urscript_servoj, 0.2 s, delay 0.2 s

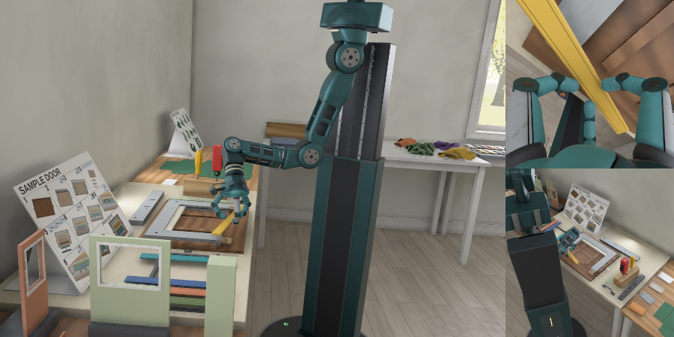R joints 50 10 90 41 -101 91, 359 -223 861, 0 0 -100, -69 -72 0, 37, tips 0 -27 136, 24 14 136, -22 13 136. Torso joints 778. Base. Camera 1495 522 1379, -83 -50 -24, -53 85 7
servoj([0.8729, 0.1737, 1.5635, 0.7112, -1.7657, 1.5955])
rq_move(191)
set_thumb([0.000, -0.027, 0.136])
set_index([0.024, 0.014, 0.136])
set_middle([-0.022, 0.013, 0.136])
set_torso([0.778])
set_base([0.000, 0.000, 0.0000])

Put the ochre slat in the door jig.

servoj([1.0119, 0.1413, 1.5465, 0.6626, -1.8708, 1.2824])
rq_move(217)
set_thumb([0.000, -0.026, 0.136])
set_index([0.021, 0.012, 0.134])
set_middle([-0.020, 0.013, 0.135])
set_base([0.000, 0.000, -0.0001])
